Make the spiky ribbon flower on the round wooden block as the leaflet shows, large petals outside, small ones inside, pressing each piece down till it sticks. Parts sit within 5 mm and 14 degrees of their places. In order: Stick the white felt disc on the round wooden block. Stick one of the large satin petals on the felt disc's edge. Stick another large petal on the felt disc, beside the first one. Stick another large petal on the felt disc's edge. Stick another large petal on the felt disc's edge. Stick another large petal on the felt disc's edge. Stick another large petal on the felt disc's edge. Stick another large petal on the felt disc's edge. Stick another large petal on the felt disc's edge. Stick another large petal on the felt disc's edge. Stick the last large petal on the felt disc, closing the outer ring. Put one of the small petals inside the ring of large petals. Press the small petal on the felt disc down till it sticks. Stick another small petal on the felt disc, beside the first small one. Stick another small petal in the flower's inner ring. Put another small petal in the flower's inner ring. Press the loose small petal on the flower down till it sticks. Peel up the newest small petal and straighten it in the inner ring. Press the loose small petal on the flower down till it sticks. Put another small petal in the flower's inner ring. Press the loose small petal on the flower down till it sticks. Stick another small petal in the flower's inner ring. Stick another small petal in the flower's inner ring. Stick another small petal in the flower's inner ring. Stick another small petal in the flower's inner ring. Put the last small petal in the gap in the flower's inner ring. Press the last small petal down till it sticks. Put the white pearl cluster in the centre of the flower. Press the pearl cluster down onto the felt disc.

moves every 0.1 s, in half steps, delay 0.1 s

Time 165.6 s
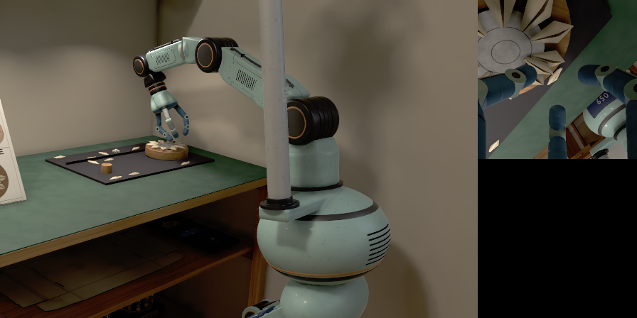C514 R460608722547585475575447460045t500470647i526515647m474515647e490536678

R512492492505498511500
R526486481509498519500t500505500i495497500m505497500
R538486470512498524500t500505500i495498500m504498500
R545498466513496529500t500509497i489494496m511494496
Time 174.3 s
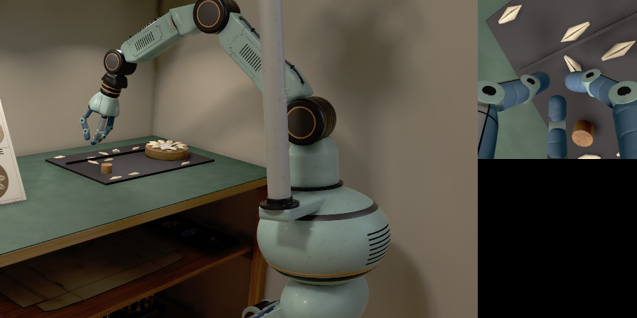C514 R401609683470595504595530488018t500483647i515509646m485509647e489508649

R500524500
R499548501500502500500
R500560503
R500554503
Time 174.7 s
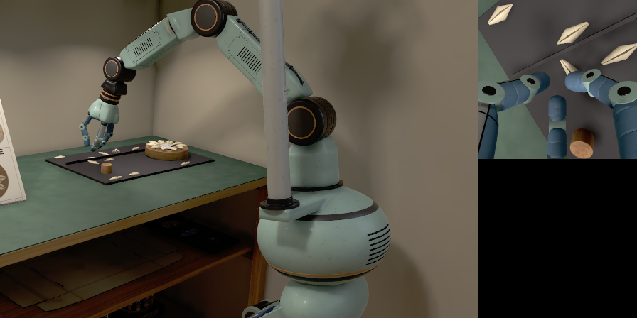C514 R400617684470595504594530487018t500483647i515509646m485509647e487512651

R500542500
R500528500
R500518500
R500512500
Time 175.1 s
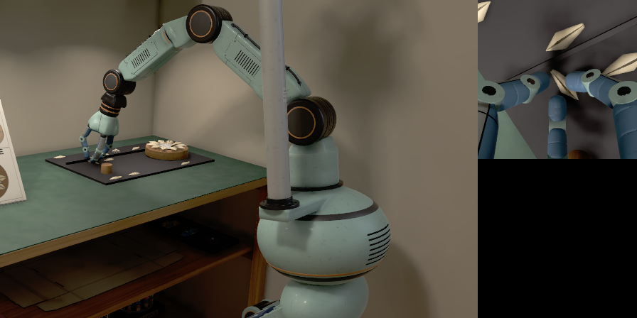C514 R400624684470595504594530487018t500483647i515509646m485509647e485515652

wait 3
R500506500
Rt500505500i496498501m504498501
hold
Ri496498500m504498500
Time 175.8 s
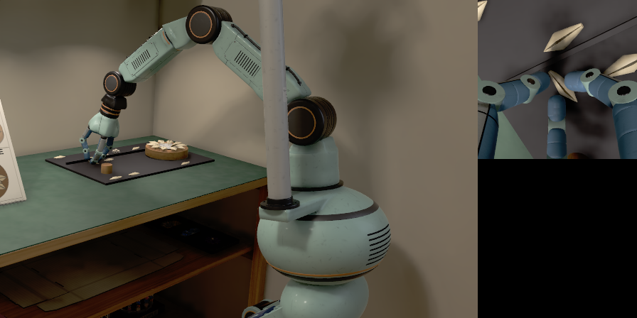C514 R401624684470595504594531487017t500484647i515508646m486507646e484515652

R497508500t500503499i496499498m504499498
Rt500505498i494497497m506498497
Rt500504498
hold
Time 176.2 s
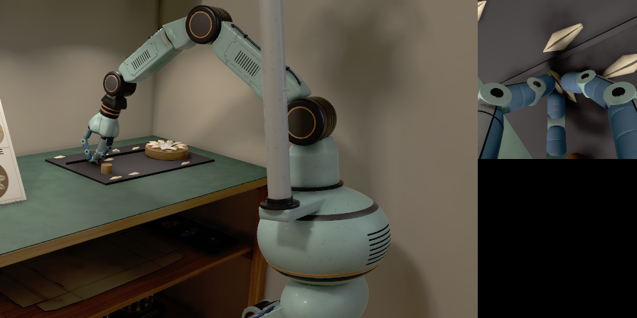C514 R401625684470595504594530487008t500490646i512506646m489505646e484515652

Ri495499498
hold
Rm505499498
hold
R499502499
R499494499
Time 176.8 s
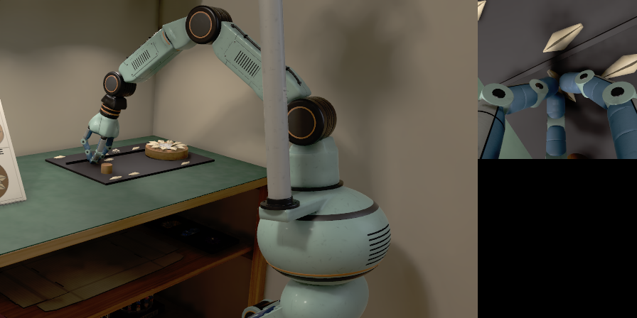C514 R401625684470595504594530487005t500492645i511505646m489505646e484515652

R499486501
R506478506
R517474512
R532470525497496491500
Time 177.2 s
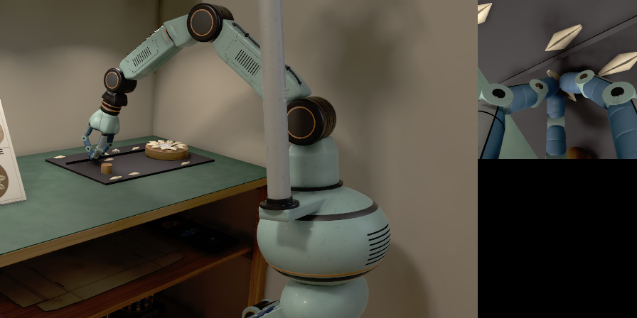C514 R402620685470595504594531487005t500492645i511505646m489504646e486512652

R550470541495492483500
R568470557493490479500
R579472566492488474500
R585474569489486471500
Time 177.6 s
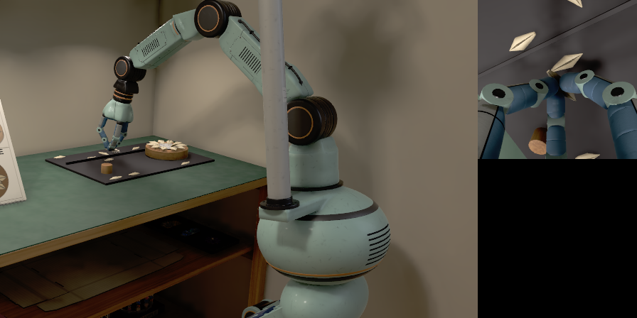C514 R416614696484599498599516493005t500492645i511505646m489504646e491511657

R586480570488484470500
R587484572489484469500
R590484572488484470500
R590488572487484469500
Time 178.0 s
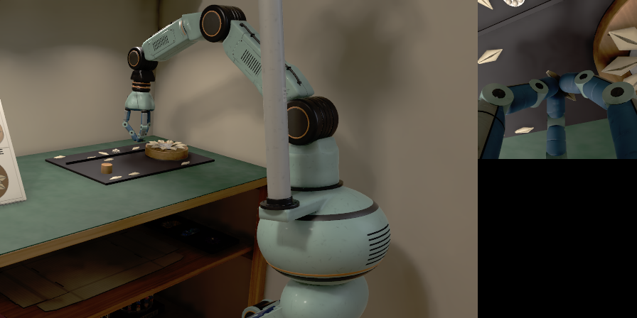C514 R436610711506599489600494505005t500492645i511504646m490504646e494515666

R587492572485484467500
R578498564484484468500
R567502553485486473500
R549508537486488477500
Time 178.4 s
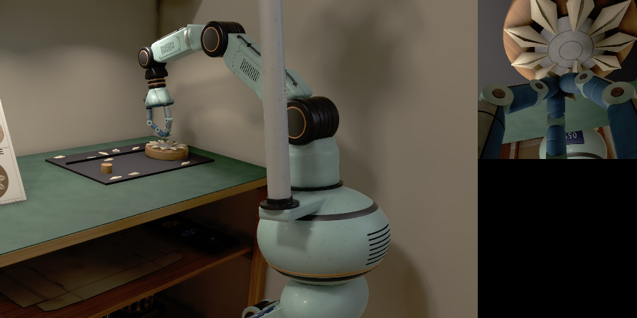C514 R453608725529594479595475518005t500492645i511504646m490504646e494528677

R526510522491492481500
R512508510495496489500
hold
hold
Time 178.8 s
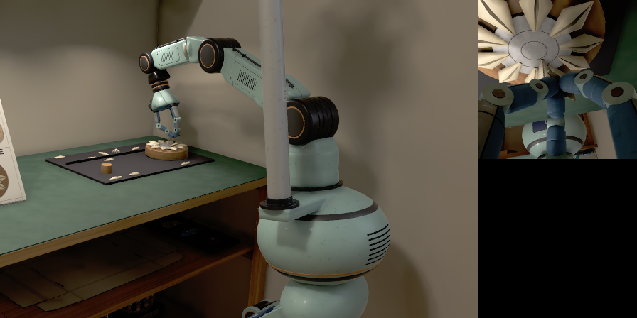C514 R457609727537590476592468523005t500492645i511504646m490504646e492537680

hold
hold
R497510500
R497518500503502500500
R500520500
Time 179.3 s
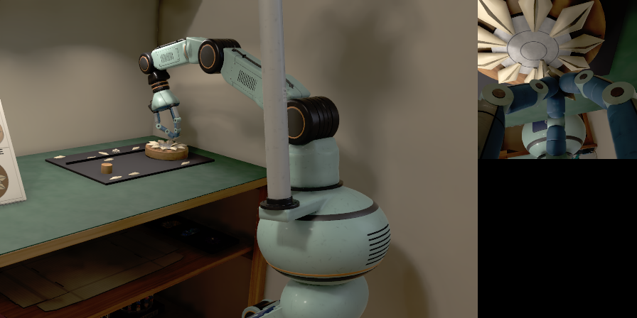C514 R457611727537590476592468523005t500492645i511504646m490504646e492538680

R500518500
R500516500
R499512501
R500508500
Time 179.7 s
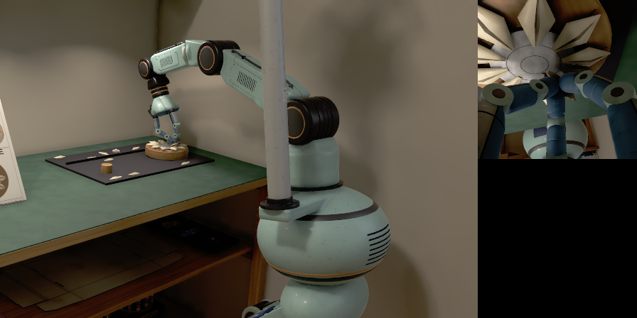C514 R457614727537590477592467522005t500492645i511504646m490504646e492539680

R500506500
hold
hold
R500500500
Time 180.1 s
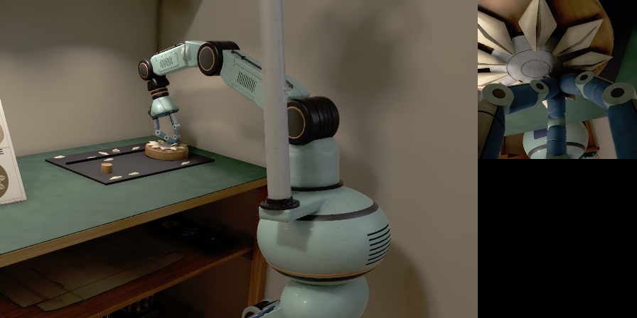C514 R457615727537590477592468522005t500493644i510505646m489505646e492539680

hold
hold
hold
R500502500500500497500
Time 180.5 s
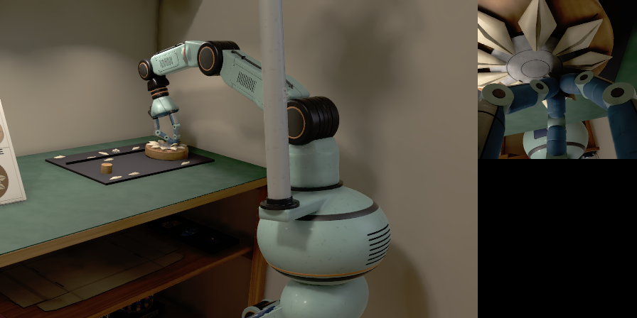C514 R457615727537590477592468522005t500493644i511505646m489505646e492539680

R500504500500500494500t500499501i497499499m504499499
R500506500497500491500t500496502i499500500m502500500
R501506501497500489500t500492502i502502501m498502500
R500506503499500487500
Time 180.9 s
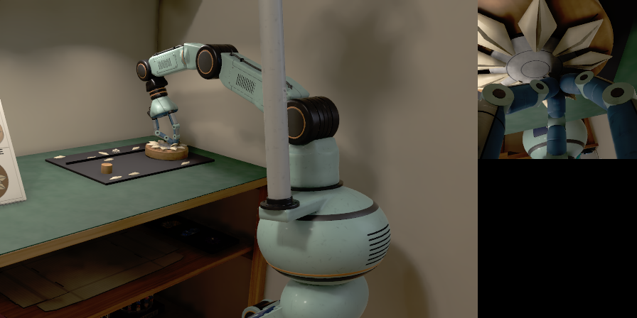C514 R457615727541588476591464522005t500493644i511505646m489505647e490545681

R501506501499500490500t500488503i505504501m496504500
Rt500489503m497504500
R501506499500500497500t500489504
R501506499t500490504m499500500
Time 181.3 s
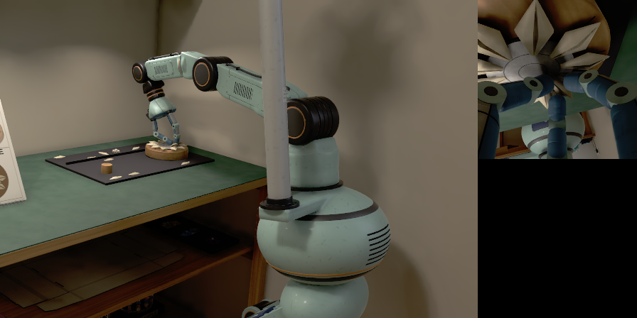C514 R457615728545586476589459522015t500487645i514508647m485509647e489551681

R501506499t500487504i502501500m498501500
R501504499499498499500t500486504m498500500
R499500499t500489503
R496494498t500490503
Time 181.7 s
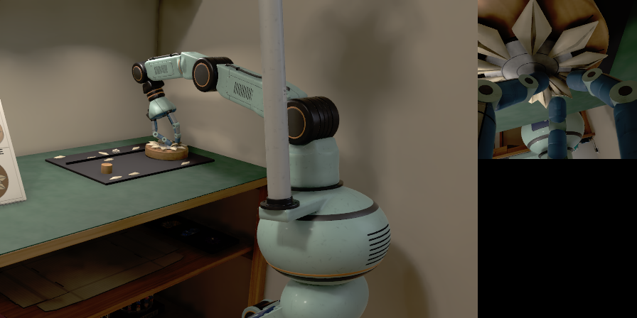C514 R457615728546585476588458522022t500482646i516509647m483510647e489551681

R496486498
R497476497
R497468494t500502499
R496466493t500506498
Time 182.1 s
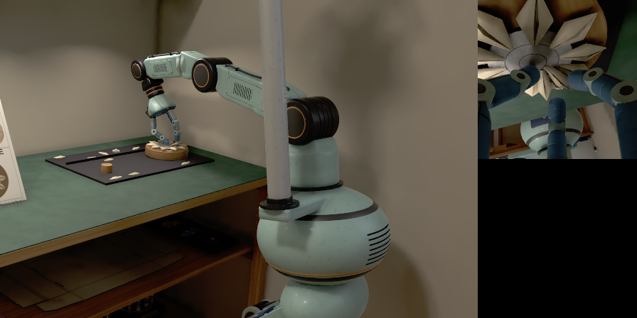C514 R456611727546585476588458522029t500472649i517510647m482510647e488550681

R496470490t500507498
R497482494
hold
hold
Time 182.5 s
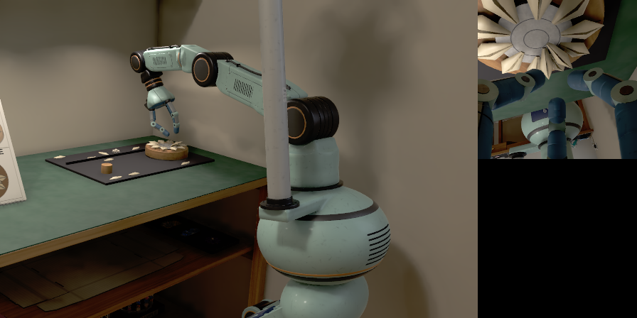C514 R456605726546585476588458522024t500479647i517510647m482510647e488548680

R499500493497496506500t500502500i499500500m501500500
R496500482493488513500t500507497i491495496m509495496
R490500463490482521500t500503500i498499500m503499500
R482502443487476527500t500508496i489493494m511494494
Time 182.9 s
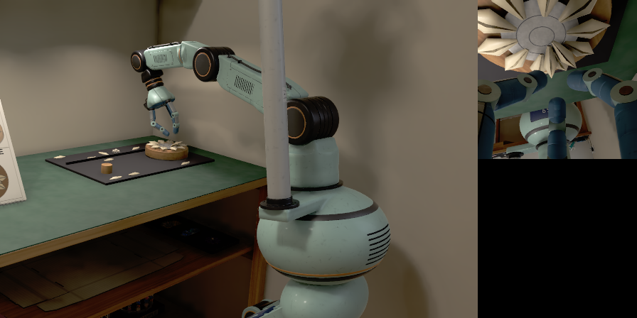C514 R455606724544587476589463527020t500482646i515509646m484509646e489541679

R478500422488470531500t500498501i502501501m498501501
R474502406488468534500t500498502i503502502m497502502
R473502399488468534500
R471504397488468534500t500499501
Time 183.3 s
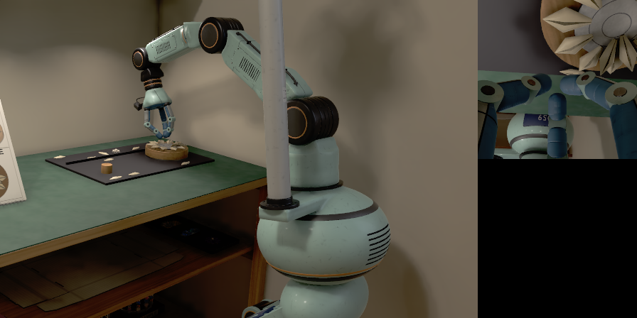C514 R450607705527593475585489552015t500483646i513508646m487508646e494515666

R470504396489468535500
R472504395492466535500
R473502396495464535500
R471504400495466535500
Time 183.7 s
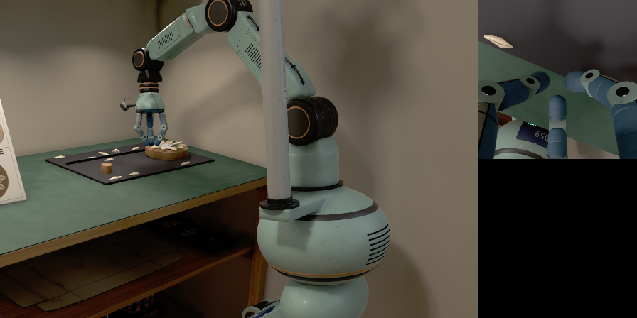C514 R443608682510596473568513572018t500483647i514509647m485509647e499502655

R474504412496468534500
R479502426499470531500
R487502452499476525500
R494502473500482520500
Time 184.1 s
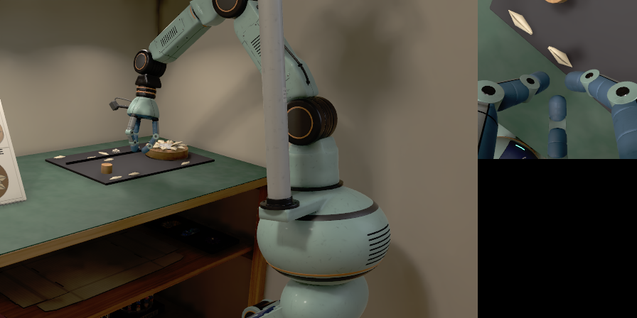C514 R438609664493596473544528585018t500483647i514509647m485509647e503495648

R496500490498490510500
hold
R500500500500500500500
hold
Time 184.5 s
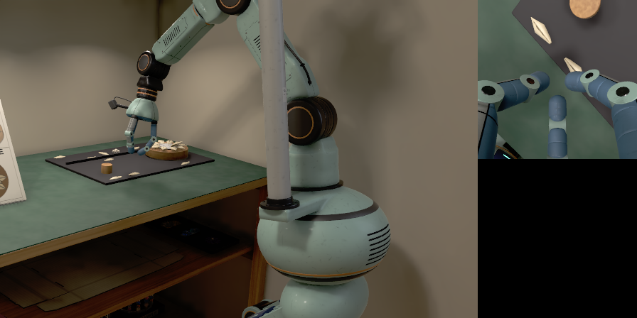C514 R437609662488595471537531588018t500483647i514509647m485509647e503494647

hold
R500524500
R500550500500498500500
R501558501500496500500
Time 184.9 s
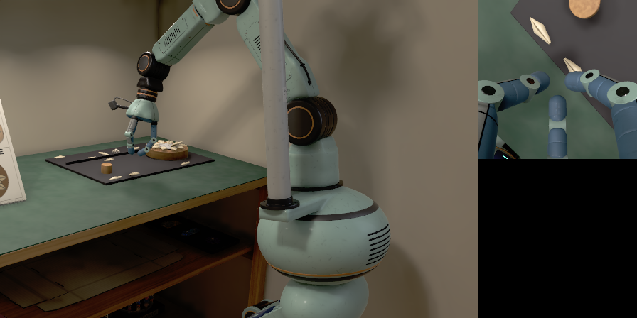C514 R437612661488595472537531588018t500483647i514509647m485509647e501497648

R501554501
R501542501
R500530500
R500518500
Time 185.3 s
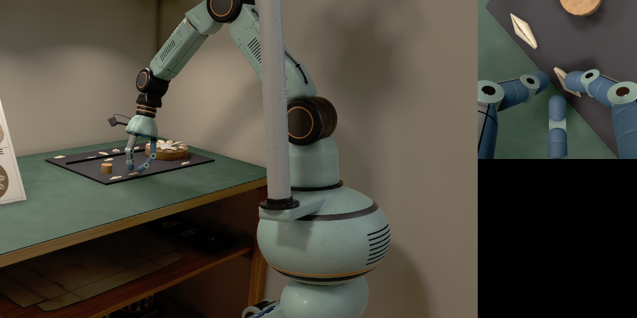C514 R437622662489595471536531588018t500483647i514509647m485509647e498501651

R500512500
hold
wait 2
Rt500505500i496499501m504499501
Ri496499500
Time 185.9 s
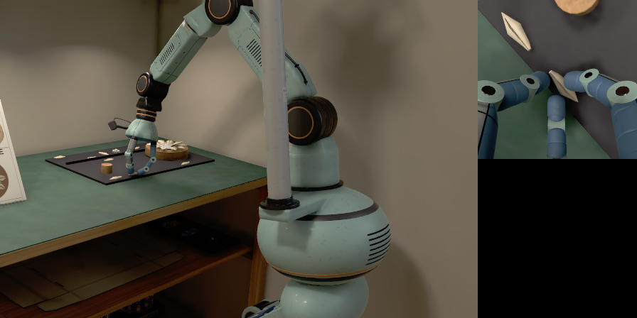C514 R437624662489595472536531588017t500483647i514507646m485507646e497502651

R500508497t500505500i496498500m504499500
R500508497t500502499i495498498m504499498
Rt500504498i494498497m506498497
hold
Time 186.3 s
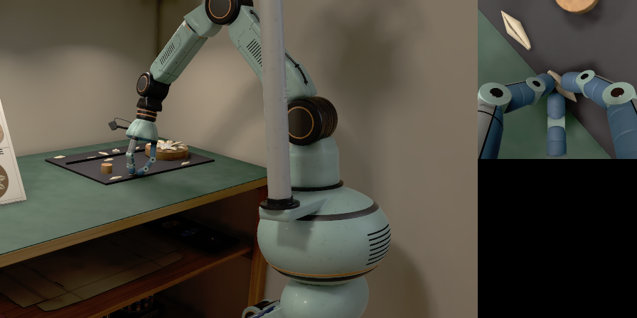C514 R437624662489595472536531588010t500488647i512506647m488506646e497502651

Ri495498498
hold
hold
hold
R500494497
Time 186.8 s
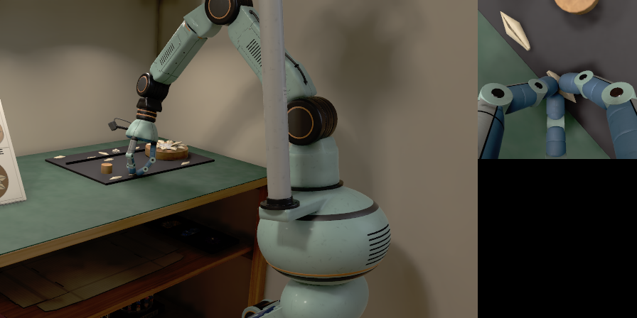C514 R437624662489595472536531588006t500492645i511504646m488505646e497502651

R499486499
R501478507
R507474519
R510472540503502492500
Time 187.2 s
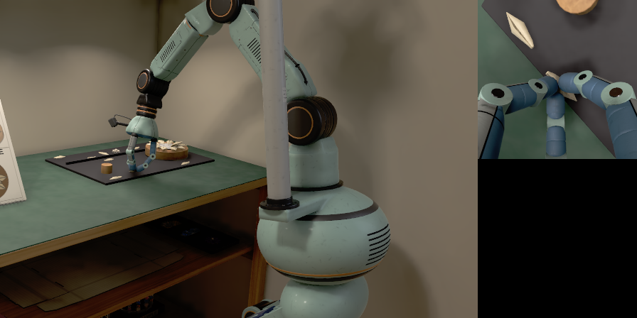C514 R438620664489595472536531588006t500492645i511504646m489505645e499500651

R515470560507506485500
R519470581510510479500
R526472597512510475500
R527476604513510473500
